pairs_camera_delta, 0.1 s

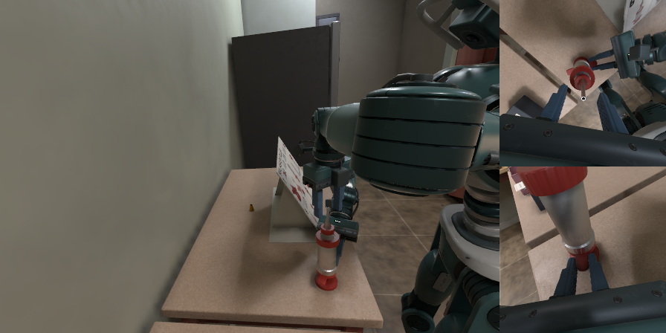R 228 261 680, -38 79 -48, -86 -10 51, 19. L 188 100 579, 10 92 37, 90 -25 36, 49. Base. Camera 555, -10 -93 -36

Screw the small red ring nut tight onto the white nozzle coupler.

R: position x=+0 y=+0 z=+0 rotation rx=-0.1 ry=+0.1 rz=+0.1 grip=-19 | L: position x=+3 y=+29 z=+11 rotation rx=+0.0 ry=+0.0 rz=+0.2 grip=-2 | base forward=+0 left=+0 turn_left=+0.0
